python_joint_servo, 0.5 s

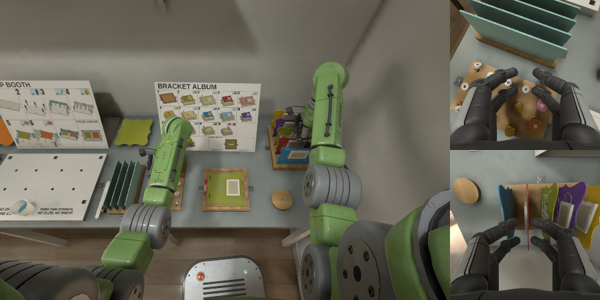R joints 17 3 73 32 52 -138 41, 544 -337 182, 0 0 -100, 100 -9 0, 19, tips 18 -18 146, 18 17 146, -18 17 146, -18 -17 146. L joints -11 4 40 50 21 -137 -109, 501 243 60, -14 53 -84, 97 26 0, 24, tips 18 20 147, 18 -20 146, -18 -20 146, -18 20 146. Torso joints 762. Base. Head -5 57. Camera 104 -7 795, 54 -5 -84, -9 -100 0
right.servo_j([0.290, 0.048, 1.283, 0.554, 0.913, -2.408, 0.718])
right.gripper.move(0.019)
right.move_thumb(0.018, -0.018, 0.146)
right.move_index(0.018, 0.017, 0.146)
right.move_middle(-0.018, 0.017, 0.146)
right.move_ring(-0.018, -0.017, 0.146)
left.servo_j([-0.187, 0.066, 0.705, 0.878, 0.363, -2.389, -1.896])
left.gripper.move(0.024)
left.move_thumb(0.018, 0.020, 0.147)
left.move_index(0.018, -0.020, 0.146)
left.move_middle(-0.018, -0.020, 0.146)
left.move_ring(-0.018, 0.020, 0.146)
torso.move(0.762)
base.move(0.000, 0.000, 0.000)
head.move(-0.088, 0.994)

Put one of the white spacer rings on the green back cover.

right.servo_j([0.288, 0.042, 1.195, 0.596, 0.846, -2.312, 0.652])
right.gripper.move(0.017)
right.move_thumb(0.018, -0.016, 0.146)
right.move_index(0.018, 0.016, 0.146)
right.move_middle(-0.018, 0.016, 0.146)
right.move_ring(-0.018, -0.016, 0.146)
left.servo_j([-0.182, 0.104, 0.631, 0.852, 0.303, -2.290, -1.936])
left.gripper.move(0.014)
left.move_thumb(0.018, 0.014, 0.146)
left.move_index(0.018, -0.016, 0.146)
left.move_middle(-0.018, -0.016, 0.146)
left.move_ring(-0.018, 0.016, 0.146)
